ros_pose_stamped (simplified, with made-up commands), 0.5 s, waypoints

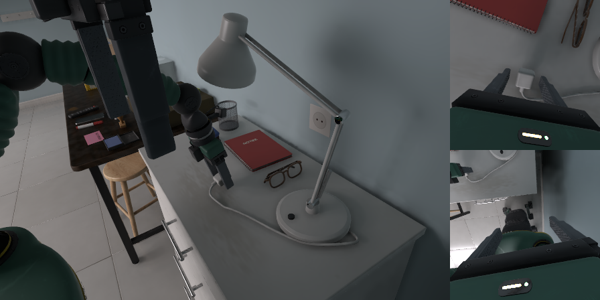R 352 -145 399, 0 0 -100, 0 -100 0, 110. L 606 141 34, 23 -1 -97, -8 -100 0, 68. Base. Camera 289 -412 508, 45 73 -52, 80 -58 -12
right_pose: {position: {x: 0.3524, y: -0.1451, z: 0.3989}, orientation: {x: 1.000, y: 0.000, z: -0.001, w: 0.000}}
right_gripper: {position: 0.1100}
left_pose: {position: {x: 0.6059, y: 0.1409, z: 0.0336}, orientation: {x: 0.993, y: -0.039, z: 0.114, w: 0.003}}
left_gripper: {position: 0.0681}
base: {forward: 0.0000, left: 0.0000, turn_left: 0.000}

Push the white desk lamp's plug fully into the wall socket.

right_pose: {position: {x: 0.3525, y: -0.1450, z: 0.3988}, orientation: {x: 1.000, y: 0.000, z: -0.001, w: 0.000}}
left_pose: {position: {x: 0.6063, y: 0.1405, z: 0.0334}, orientation: {x: 0.993, y: -0.039, z: 0.113, w: 0.003}}
left_gripper: {position: 0.0000}
base: {forward: 0.0001, left: 0.0000, turn_left: 0.000}
